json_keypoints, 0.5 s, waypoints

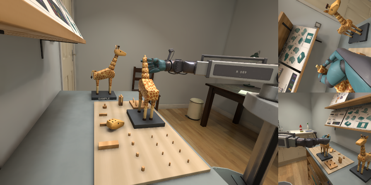R 746 -9 307, 47 86 20, 86 -41 -30, 5, tips 15 29 122, 15 65 123, 7 33 76, -8 29 69, -17 31 61. Camera 732 745 354, 4 -96 -28, -99 -7 10
{"arm": {"points": [689.5, -112.2, 283.1, 735.5, -4.1, 310.6, 757.3, -14.4, 302.9], "thumb": [14.8, 28.8, 121.8], "index": [15.3, 65.3, 122.6], "middle": [6.7, 33.0, 76.0], "ring": [-7.8, 29.1, 68.6], "little": [-16.9, 30.9, 60.9]}}

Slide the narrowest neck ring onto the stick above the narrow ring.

{"arm": {"points": [689.6, -112.1, 283.4, 733.8, -3.1, 311.2, 759.0, -14.9, 302.3], "thumb": [14.7, 25.7, 121.6], "index": [15.3, 68.2, 122.7], "middle": [6.7, 32.7, 76.6], "ring": [-7.0, 29.1, 68.6], "little": [-17.0, 30.8, 60.7]}}
